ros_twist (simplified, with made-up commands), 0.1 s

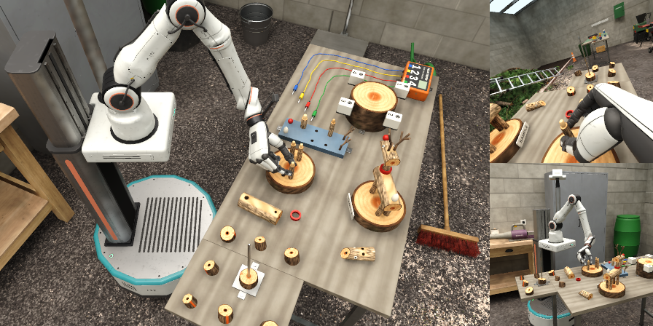R 613 -144 936, 74 -33 -59, -41 -91 -1, 9, tips 21 43 176, 22 84 178, 9 64 89, -14 61 80, -31 59 72. Base. Camera 450 -933 2026, 0 60 -80, 100 -1 0

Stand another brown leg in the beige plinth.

twist: {linear: {x: 0.000, y: 0.000, z: 0.000}, angular: {x: 0.00, y: 0.00, z: 0.00}}
gripper: {position: 0.026}
thumb: {thumb_x: -0.001, thumb_y: -0.018, thumb_z: 0.006}
index: {index_x: 0.001, index_y: 0.017, index_z: 0.001}
middle: {middle_x: 0.000, middle_y: 0.001, middle_z: 0.015}
ring: {ring_x: 0.000, ring_y: -0.012, ring_z: 0.033}
little: {little_x: 0.004, little_y: -0.013, little_z: 0.019}
cmd_vel: {linear: {x: 0.000, y: 0.000}, angular: {z: 0.00}}
